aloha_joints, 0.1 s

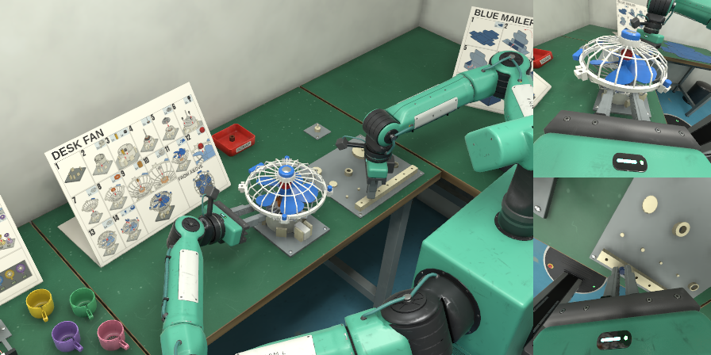R joints 101 45 -104 120 -86 81 31, 486 -172 40, 0 0 -100, 69 -73 0, 10. L joints 64 55 -69 98 146 -54 103, 588 147 100, -3 -96 -26, -100 3 0, 31. Torso joints 494. Base. Camera -219 899 1168, 54 -53 -65, -69 -72 1
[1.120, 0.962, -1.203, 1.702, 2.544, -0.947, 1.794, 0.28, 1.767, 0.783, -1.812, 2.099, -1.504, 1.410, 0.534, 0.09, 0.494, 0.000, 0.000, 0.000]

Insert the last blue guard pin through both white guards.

[1.118, 0.962, -1.202, 1.703, 2.545, -0.946, 1.792, 0.19, 1.771, 0.785, -1.809, 2.100, -1.499, 1.414, 0.533, 0.00, 0.494, 0.000, 0.000, 0.000]
